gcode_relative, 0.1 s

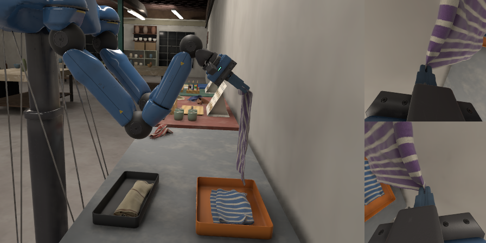R 669 -215 1227, 82 -1 -57, 57 -1 82, 2. L 670 -10 1227, 82 -1 -57, -57 1 -82, 3. Base. Camera 509 -1261 1342, -4 97 -22, 100 5 4

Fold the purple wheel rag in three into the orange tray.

T1 G91 G1 X0.0 Y0.0 Z0.0 A0.0 B0.0 C0.0 S0.0
T2 G91 G1 X0.0 Y0.0 Z0.0 A0.0 B0.0 C0.0 S5.8
M100 (base) 0.0 -19.3 0.0
